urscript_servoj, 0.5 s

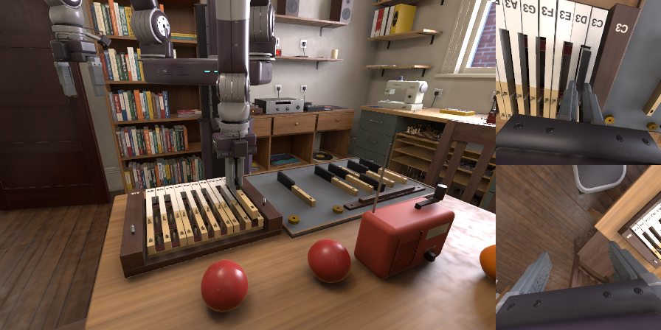R joints 6 18 13 128 0 20 -6, 347 -220 296, 0 0 -100, 0 100 0, 94. L joints 5 40 49 90 7 1 26, 360 217 91, -1 0 -100, -63 78 0, 10. Torso joints 822. Base. Camera 861 391 341, -90 -25 -36, -27 96 1
servoj([0.1091, 0.3193, 0.2341, 2.2408, -0.0028, 0.3476, -0.1067]) # right
rq_move(0) # right
servoj([0.0941, 0.6963, 0.8586, 1.5673, 0.1207, 0.0244, 0.4611]) # left
rq_move(227) # left
set_torso([0.822])
set_base([0.000, 0.000, 0.0000])

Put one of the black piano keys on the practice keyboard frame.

servoj([0.0940, 0.7479, 0.9421, 1.4336, 0.1533, 0.0208, 0.4285]) # left
rq_move(255) # left
set_base([0.000, 0.000, -0.0003])
